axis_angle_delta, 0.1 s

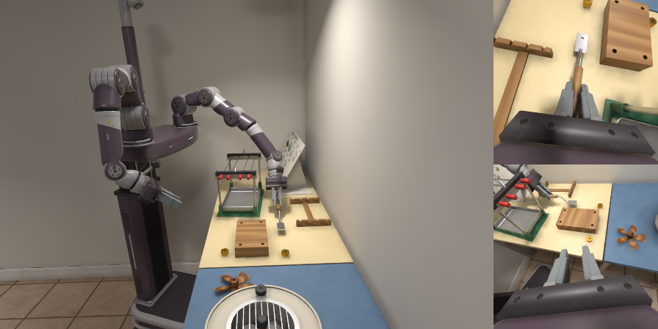R 331 -360 218, 58 50 -64, 65 -76 0, 26. L 589 24 63, 21 -58 -78, -94 -33 0, 15. Base. Camera 896 -1135 631, -34 89 -30, 94 34 -5

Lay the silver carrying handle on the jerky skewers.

right position: -0.1 0.0 0.0; rotation: -0.73 -0.66 -0.19 0.1
left position: -0.6 0.1 4.9; rotation: 0.05 0.13 -0.99 0.5; gripper: 0.0
base: 0.0 0.0 0.0
